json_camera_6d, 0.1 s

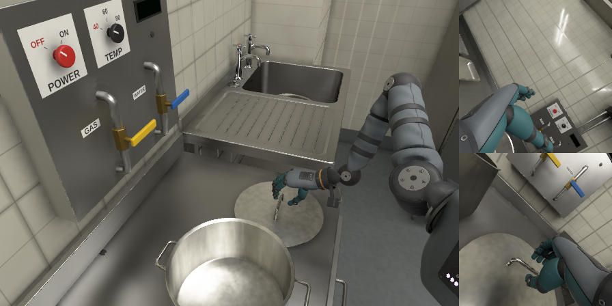R 172 144 1029, -31 64 71, -88 -47 4, 33, tips 15 23 124, 21 71 126, 4 71 126, -13 71 122, -27 73 109. L 254 73 254, -53 -63 57, 84 -29 45, 96, tips 15 12 123, 21 -106 124, 4 -106 125, -13 -107 122, -28 -104 102. Camera 794, 0 -81 -59
{"right": {"position": [0.172, 0.144, 1.029], "rotation": [-0.358, 0.610, -0.707, -0.881, -0.471, 0.039], "gripper": 0.033, "thumb": [0.015, 0.023, 0.124], "index": [0.021, 0.071, 0.126], "middle": [0.004, 0.071, 0.126], "ring": [-0.013, 0.071, 0.122], "little": [-0.027, 0.073, 0.109]}, "left": {"position": [0.254, 0.073, 0.254], "rotation": [0.114, -0.722, -0.683, 0.843, -0.294, 0.451], "gripper": 0.096, "thumb": [0.015, 0.012, 0.123], "index": [0.021, -0.106, 0.124], "middle": [0.004, -0.106, 0.125], "ring": [-0.013, -0.107, 0.122], "little": [-0.028, -0.104, 0.102]}}

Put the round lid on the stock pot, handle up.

{"right": {"position": [0.165, 0.158, 1.044], "rotation": [-0.338, 0.618, -0.709, -0.886, -0.463, 0.018], "gripper": 0.025, "thumb": [0.015, 0.027, 0.124], "index": [0.021, 0.065, 0.126], "middle": [0.004, 0.065, 0.126], "ring": [-0.013, 0.066, 0.122], "little": [-0.027, 0.068, 0.109]}, "left": {"position": [0.254, 0.073, 0.254], "rotation": [0.115, -0.721, -0.683, 0.843, -0.293, 0.451], "gripper": 0.096, "thumb": [0.015, 0.012, 0.123], "index": [0.021, -0.106, 0.124], "middle": [0.004, -0.106, 0.125], "ring": [-0.013, -0.107, 0.122], "little": [-0.028, -0.104, 0.102]}}
